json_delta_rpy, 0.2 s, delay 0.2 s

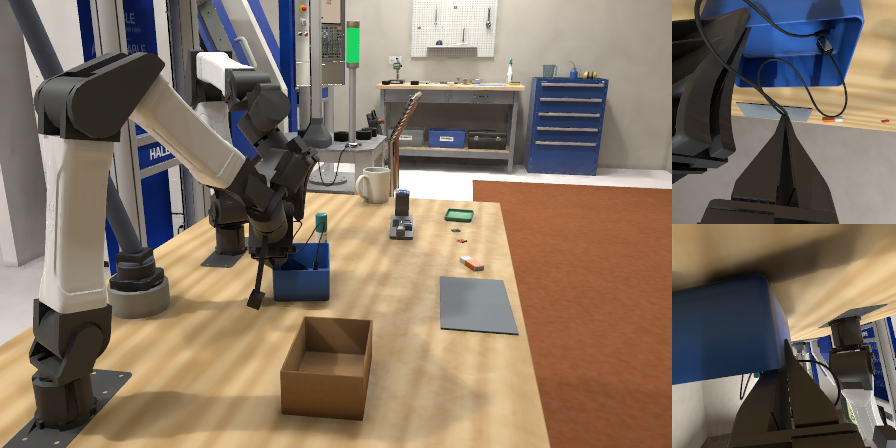R 217 98 51, -13 80 -59, -99 -17 -1, 3. L 248 146 136, 62 -7 -78, 16 99 4, 1. Camera 476 -833 422, -15 95 -29, 99 16 0

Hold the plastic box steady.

{"right": {"grip": 0.01}, "left": {"position": {"x": 6.1, "y": 12.7, "z": -21.2}, "rotation": {"roll": 1.9, "pitch": 3.7, "yaw": 3.1}, "grip": 0.00}}
